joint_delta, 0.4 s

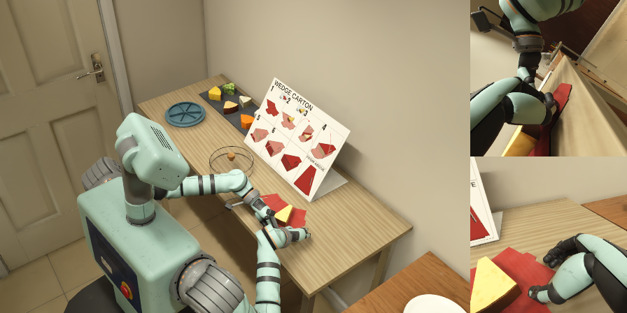R joints 22 13 -35 102 7 -80 134, 520 -55 19, 48 57 -67, 70 -71 -10, 40, tips 13 13 104, 18 66 105, 4 66 105. L joints 37 24 -36 75 115 -63 -66, 483 10 -3, 16 -47 -87, 8 88 -47, 0, tips 29 -57 84, 17 -35 53, 4 -34 53. Torso joints 288. Base. Camera -286 -695 1249, 49 57 -66, 75 -66 -2

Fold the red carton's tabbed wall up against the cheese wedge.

R499486497501496488501499t500500500i500500500m499499500 L498493502488499501484500t500509507i500500500m500500500 B500500500
